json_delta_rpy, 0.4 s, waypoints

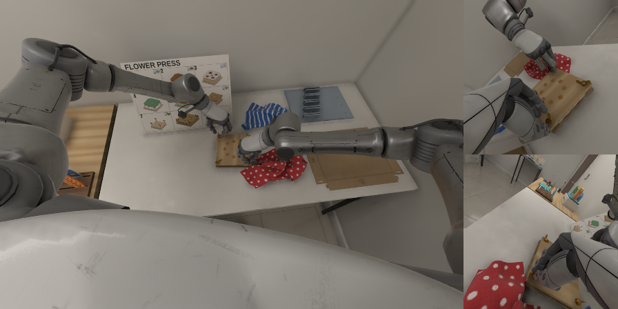R 467 14 53, 0 -1 -100, -13 99 -1, 0, tips 18 45 134, 25 53 134, 10 57 136, -11 47 60. L 565 159 69, 0 2 -100, 5 100 2, 20, tips 16 -33 134, 26 -68 135, 7 -69 135, -11 -44 71. Base. Camera 120 14 735, 46 9 -88, 19 -98 0

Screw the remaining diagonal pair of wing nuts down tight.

{"right": {"position": {"x": 0.0, "y": -0.1, "z": -2.0}, "rotation": {"roll": 0.2, "pitch": 0.1, "yaw": 0.0}, "thumb": {"thumb_x": 3.0, "thumb_y": 28.0, "thumb_z": -14.1}, "index": {"index_x": -3.2, "index_y": -11.2, "index_z": -5.3}, "middle": {"middle_x": -4.8, "middle_y": -15.0, "middle_z": -8.7}, "ring": {"ring_x": 0.0, "ring_y": -0.1, "ring_z": 0.0}}, "left": {"position": {"x": 0.4, "y": -0.8, "z": -1.3}, "rotation": {"roll": -0.9, "pitch": -0.3, "yaw": 35.3}, "grip": 0.20, "thumb": {"thumb_x": 0.3, "thumb_y": -0.3, "thumb_z": 0.2}, "index": {"index_x": 0.0, "index_y": -0.7, "index_z": 0.0}, "middle": {"middle_x": 0.0, "middle_y": 0.3, "middle_z": -0.2}, "ring": {"ring_x": 0.0, "ring_y": 0.1, "ring_z": -0.2}}}
